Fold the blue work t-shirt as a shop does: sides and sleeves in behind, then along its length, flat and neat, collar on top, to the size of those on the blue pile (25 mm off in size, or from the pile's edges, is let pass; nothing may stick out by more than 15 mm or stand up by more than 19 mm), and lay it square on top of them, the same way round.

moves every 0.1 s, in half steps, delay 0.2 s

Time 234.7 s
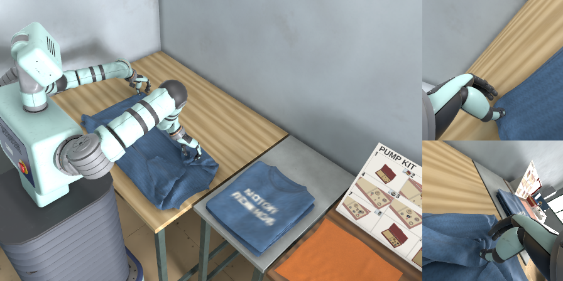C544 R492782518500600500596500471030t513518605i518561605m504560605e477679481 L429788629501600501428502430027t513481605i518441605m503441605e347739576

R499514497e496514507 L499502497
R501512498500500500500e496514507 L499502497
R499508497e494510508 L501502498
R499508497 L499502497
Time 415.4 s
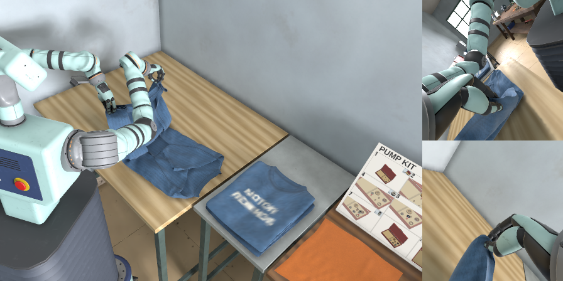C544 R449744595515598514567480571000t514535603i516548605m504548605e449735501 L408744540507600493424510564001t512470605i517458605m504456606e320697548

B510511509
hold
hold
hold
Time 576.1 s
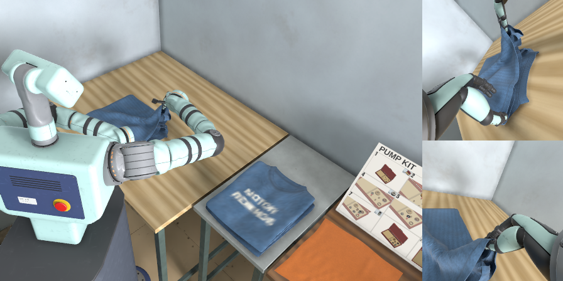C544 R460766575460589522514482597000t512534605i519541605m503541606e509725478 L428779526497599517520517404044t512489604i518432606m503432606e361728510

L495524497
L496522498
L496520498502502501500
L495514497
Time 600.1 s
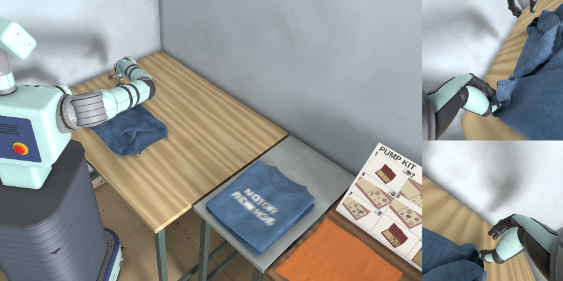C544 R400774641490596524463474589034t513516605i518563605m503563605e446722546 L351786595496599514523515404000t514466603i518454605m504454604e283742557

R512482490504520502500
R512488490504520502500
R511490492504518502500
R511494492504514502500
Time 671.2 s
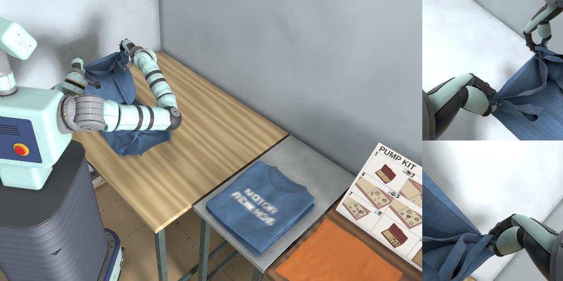C544 R414724615461572558460431560000t514536602i518548605m503547604e471731515 L377724578483572567517569430000t514466603i518454605m504454604e327749541

R489496508 L488496507 B495495500
R488496507 L488496507 B495495500
R485496508 L487496509 B495494500
R483496512 L485498513 B494493500
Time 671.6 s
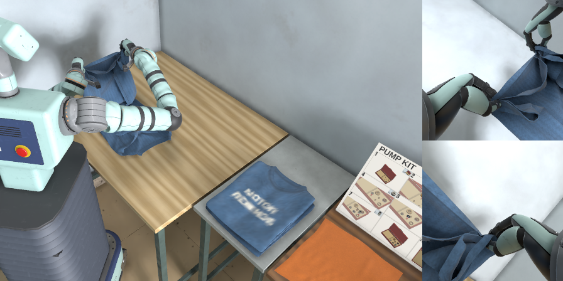C544 R414724615461572558460430560000t514536602i518548605m503547604e471732515 L377724578483572567517569430000t514466603i518454605m504454604e326748540

R484496514 L484498514 B493492500
R485496513 L482496514 B493492500
R483496512 L482496514 B493491500
R479496516 L481498515 B492490499
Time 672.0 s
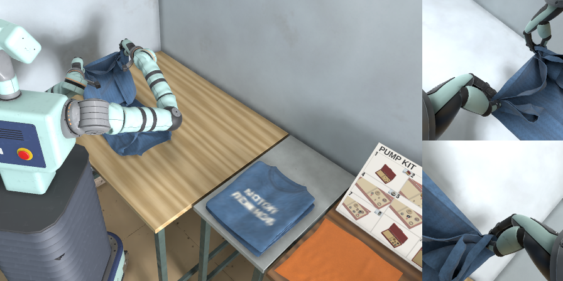C544 R414724615461572558460430560000t514536602i518548605m503547604e472732515 L377724579483572567517569430000t514466603i518454605m504454604e326748540

R480496517 L480498517 B491490499
R480496517 L479496516 B491490500
R479494516 L479496516 B491490500
R478496518 L477496520 B491489500
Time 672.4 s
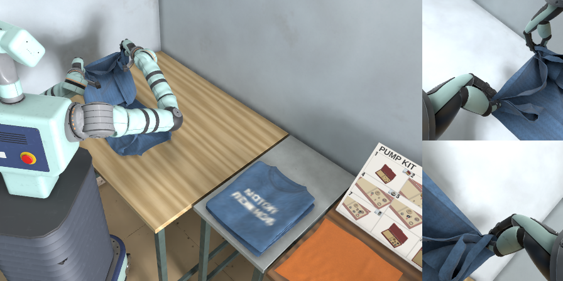C544 R414724615461572558460430560000t514536602i518548605m503547604e472732515 L377724578483572567517569430000t514466603i518454605m504454604e325747538

R477496520 L477496520 B491489500
R477496520 L479496521 B490489500
R474496521 L477496520 B490488500
R477496520 L475496519 B490488500
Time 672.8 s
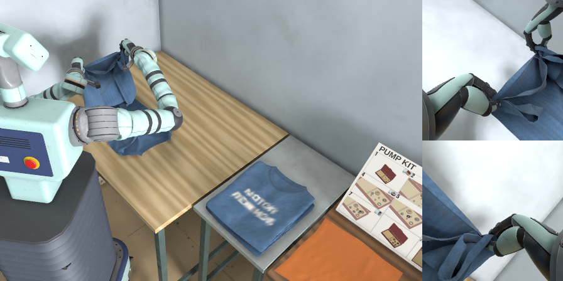C544 R414724616461572558460430560000t514536602i518548605m503547604e472732515 L377724579483572567517569430000t514466603i518454605m504454604e324746537

R477494520 L476498522e465484521 B489488500
R474496521 L475498523 B489487500
R473496523 L474496521 B489487500
R476498522 L476496522 B489487500
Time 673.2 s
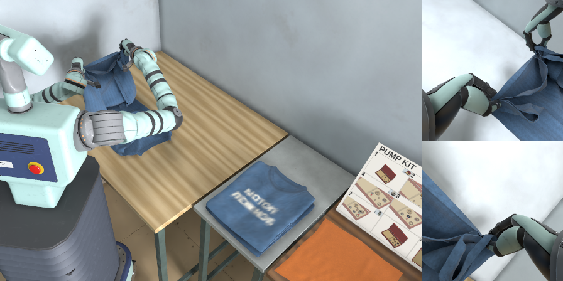C544 R414724616461572558460430560000t514536602i518548605m503547604e472731515 L377724579483572567517569430000t514466603i518454605m504454604e323744535

R476496522 L475496523501500498500 B489487500
R476496522 L473496523 B489487500
R473494523 L473498523 B489487499
R474494521 L476498522 B489488499
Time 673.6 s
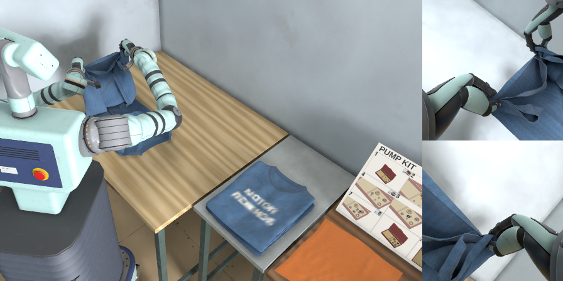C544 R414724616461572558460430560000t514536602i518548605m503547604e472730514 L377724579484572567517569430000t514466603i518454605m504454604e322742533

R476496522 L476496522 B490488500
R474496521 L474496521e469478514 B490487500
R476496522 L476498522e469476514 B489488500
R479494521 L479496521 B490488500
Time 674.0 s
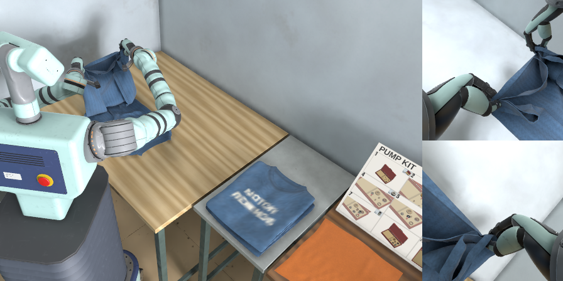C544 R414724616461572558460430560000t514536602i518548605m503547604e471728514 L377724579484572567517569430000t514466603i518454605m504454604e320739529

R476496517 L478494518 B490488500
R478496518 L480496519 B490489500
R478496518 L480498519 B490489500
R480496517 L478496518 B491489500
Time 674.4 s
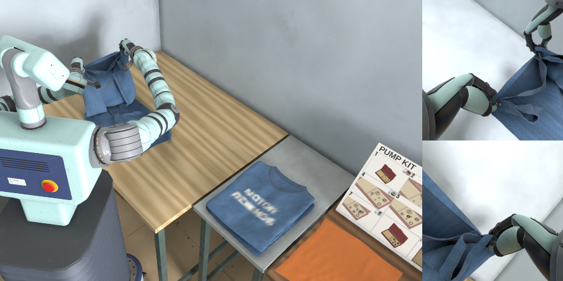C544 R414724616461572558460431560000t514536602i518548605m503547604e470725512 L377724579484572567517569430000t514466603i518454605m504454604e319735526

R481496515 L480496517 B491490500
R483496516 L482496518 B492490500
R481494515 L481496515e479480505 B492490500
R482496514 L484498514e479480505 B492491500
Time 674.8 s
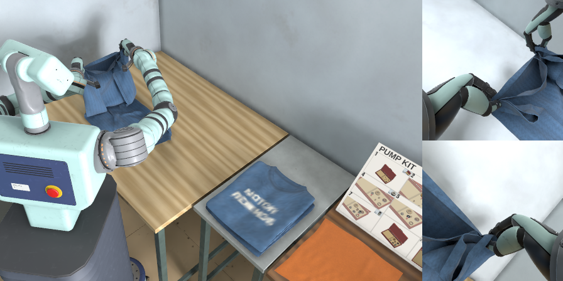C544 R414724616461572558460430560000t514536602i518548605m503547604e467722510 L377724579484572567517569430000t514466603i518454605m504454604e318731522

R483496512 L483496512 B493492500
R484496510 L483496512 B493492500
R486496511 L485498513 B494492499
R489496508 L488496510 B494493499
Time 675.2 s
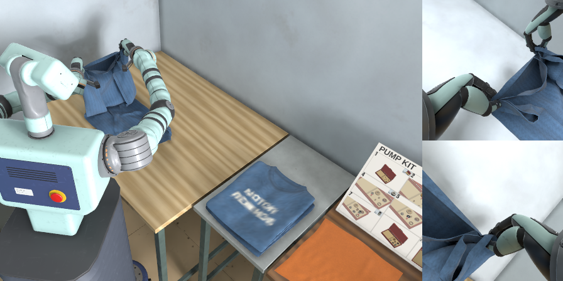C544 R414724616461572558460430560000t514536602i518548605m503547604e465719509 L377724579484572567517569430000t514466603i518454605m504454604e317728518

R492496507 L491496509 B495494500
R489496504 L490496506 B496495500
R489494504 L490496506 B496495500
R491494505 L492498507 B496496500
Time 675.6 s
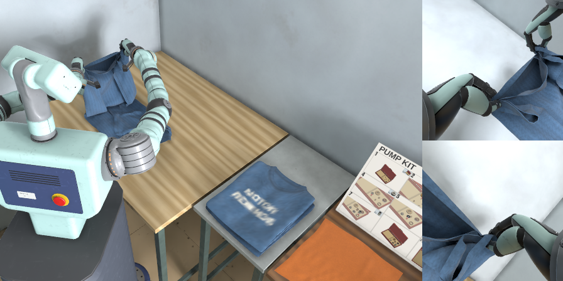C544 R414724616461572558460430560000t514536602i518548605m503547604e462716508 L377724578484572567517569430000t514466603i518454605m504454604e317726516

R495496502 L494496504 B497497500
R496496500 L495496502 B497497500
R496496498
R498496495 L498496499 B499499500
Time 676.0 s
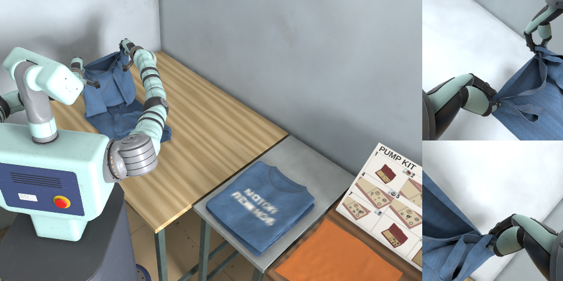C544 R414724616462572558460430560000t514536602i518548605m503547604e460714507 L377724579484572567517569430000t514466603i518454605m504454604e317725514

hold
R500496496
hold
hold
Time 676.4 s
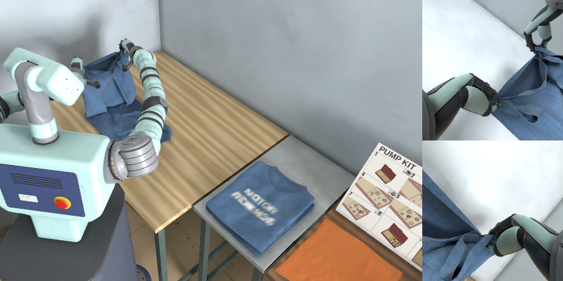C544 R414724616462572558460430560000t514536602i518548605m503547604e459714507 L377724579484572567517569430000t514466603i518454605m504454604e317725514

hold
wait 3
R502494492 L502494496
R503492490 L503492495
R508486488502500501500 L506490492502500501500
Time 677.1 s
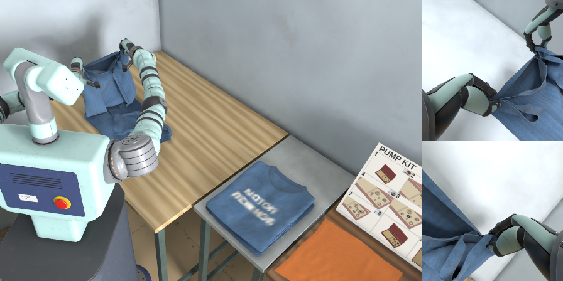C544 R414724616462572558460430560000t514536602i518548605m503547604e459714507 L377724578484572567517569430000t514466603i518454605m504454604e317725514

R509482487 L509488491
R510480485 L510484489502500501500
R512478484502500501500 L510482489
R511476483 L510482489504500502500
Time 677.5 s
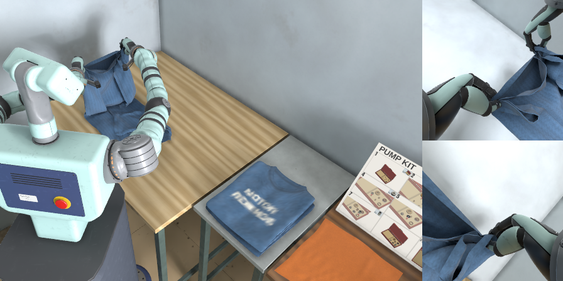C544 R416721614462571559461430560000t514536602i518548605m503547604e464715506 L378721577484571568517570431000t514466603i518454605m504454604e319726514

R510478485502500501500 L511482487
R509480487504500502500 L510484489
R509482487 L509486491502500501500
R505486489 L506490492
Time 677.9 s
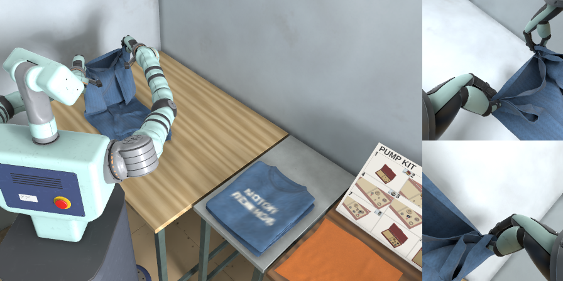C544 R418717612461570560461428558000t514536602i518548605m503547604e469716505 L381718575483570569516571432000t514466603i518454605m504454604e321726515

R504490491 L504492493
hold
hold
hold
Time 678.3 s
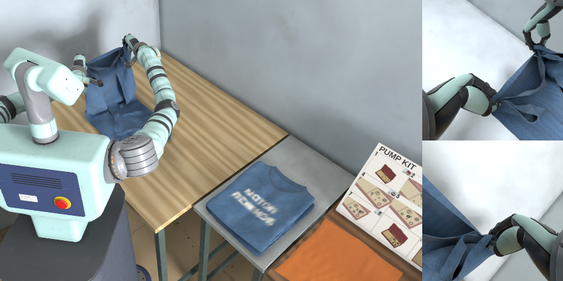C544 R419715611461570560462428558000t514536602i518548605m503547604e471716505 L381717574483570570516572432000t514466603i518454605m504454604e323726515

hold
hold
R502496492 L502496496
hold
L502496496
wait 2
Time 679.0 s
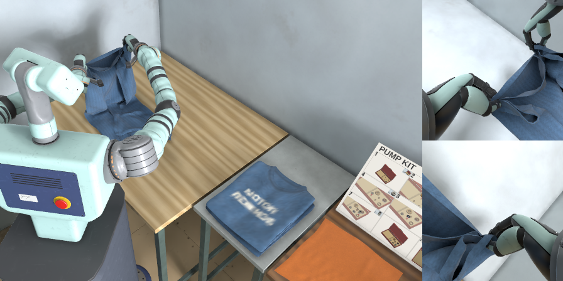C544 R419715611461570560462428558000t514536602i518548605m503547604e471716505 L382717574483570570516572432000t514466603i518454605m504454604e323726515

hold
R501496494 L502498496
R502496492 L503498495
R504500491 L504500493
R506502487 L507502490
R510502485 L508504488
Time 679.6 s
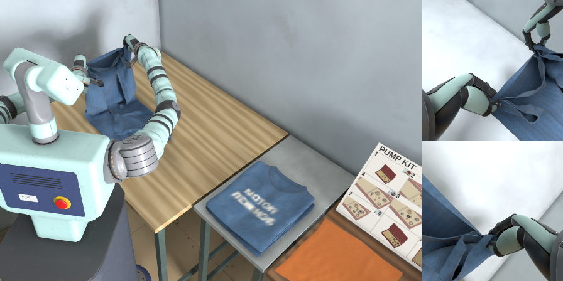C544 R420716611461570560462428558000t514536602i518548605m503547604e472717504 L382717574483570570516572432000t514466603i518454605m504454604e324727515

R512506484 L510506485
R512508481 L513510482e507506499
R513510478 L513512482
R518512478 L516512481
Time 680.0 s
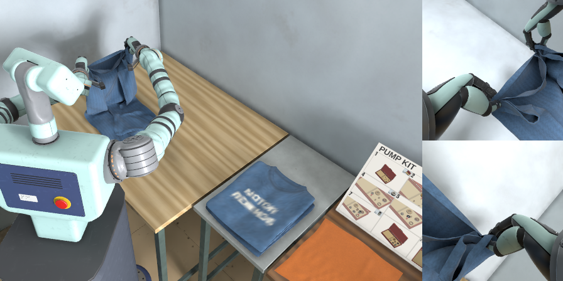C544 R422717608461570560462428558000t514536602i518548605m503547604e476720502 L384719572483570570516572432000t514466603i518454605m504454604e325729514

R518514478 L518514478501500498500
R519516476 L519518476
R520520474499498502500 L520520477
R520522472 L521520475
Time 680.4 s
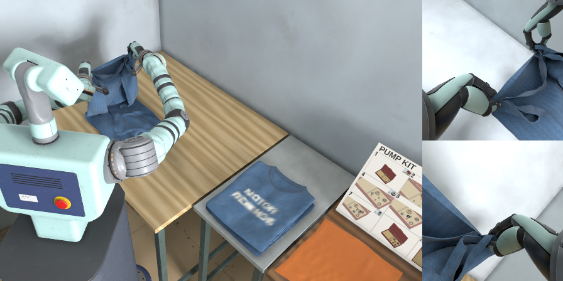C544 R426721604461570560462428558000t514536602i518548605m503547604e481725499 L388723568483570570517572432000t514465603i518454605m504454604e329734513

R523522471 L522522473
R523524471 L522526473
R521526470 L522528473
R520528472 L522528473498500499500e516516490
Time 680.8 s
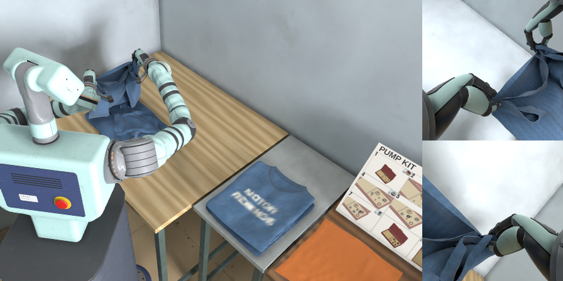C544 R430726599460570560462428558000t514536602i518548605m503547604e486729495 L392728563483570570517572432000t514465603i518454605m504454604e333738511

R522530473496500498500 L521530475
R522532473 L520532474496500500500
R520532472497500496500 L522534473
R520532472 L521532475496500498500
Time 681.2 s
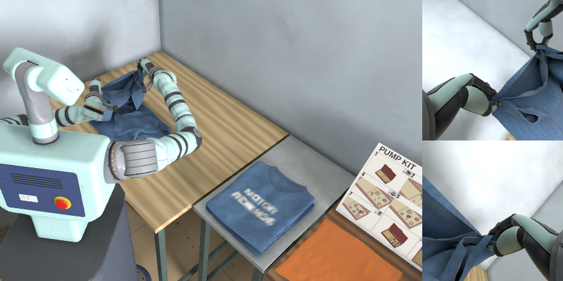C544 R436734593461571559461429559000t514536602i518548605m503547604e493735488 L398736557484570569517571432000t514465603i518454605m504454604e338744507

R522534473496498498500 L519534476496500498500
R520536474496498498500 L520534477
R519536476496500498500 L520534477496500498500e514512489
R519534476496500498500 L519534476
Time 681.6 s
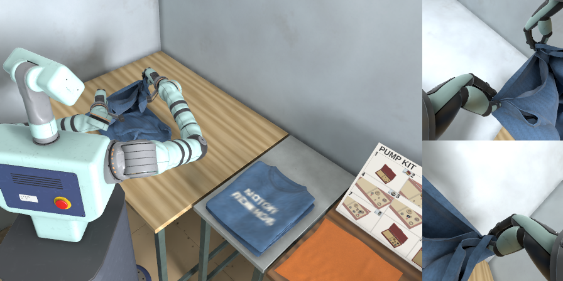C544 R441742588461572558460431560000t514536602i518548605m503547604e496737483 L403743552484572567517569430000t514466603i518454605m504454604e342748503

R516532477497500496500 L518532478496502500500
R516530477495500496500 L518530478494502499500
R515528478495500497500 L515530478495500497500
R514528480495500497500 L514528480495500497500
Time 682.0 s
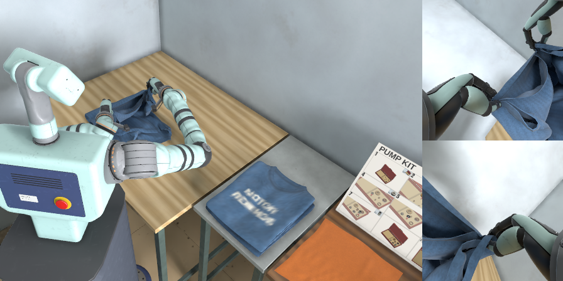C544 R446751583463574556459433562000t514536602i518548605m503547604e501741477 L408752547485574565517567427000t514466603i518454605m504454604e346752499

R514528480495500496500 L513528482494500499500
R513526482495500496500 L512524484494500499500
R512522486495500497500 L512522486495500497500
R509520487 L510520485496500498500
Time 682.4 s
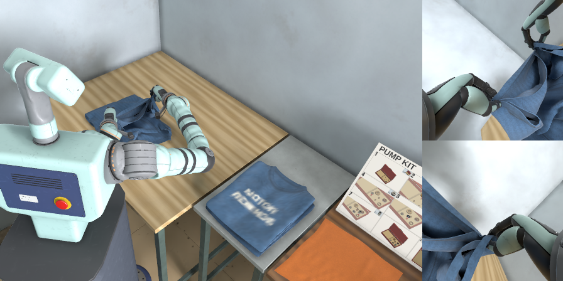C544 R450759578465577553457437565000t514536602i518548605m503547604e503742473 L412760543485577562518563425000t514466603i518454605m504454604e349755495

R507516486496500498500 L509518487496500498500
R506512487497500496500 L508514488e507498499
R505512489497500496500 L505512489496500498500
R504510491 L504510493
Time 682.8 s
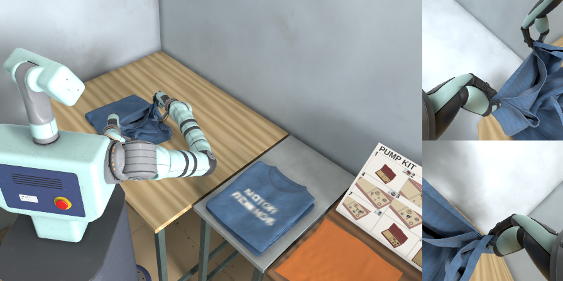C544 R453763576466579550456439566000t514536602i518548605m503547604e504743471 L414764540486579559519561423000t514466603i518454605m504454604e351757493

R504506493498500499500 L503506495
R501502494 L500502496
R499500497 L500502496498502499500
hold
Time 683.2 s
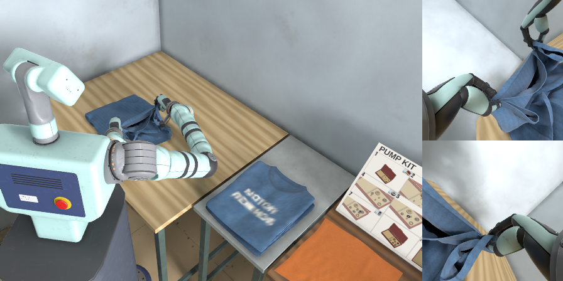C544 R454766574467581549455441567000t514536602i518548605m503547604e505743469 L416767539487580558519560422000t514466603i518454605m504454604e352757492

L496496498500500500500
R497496496 L496496498
hold
hold
hold
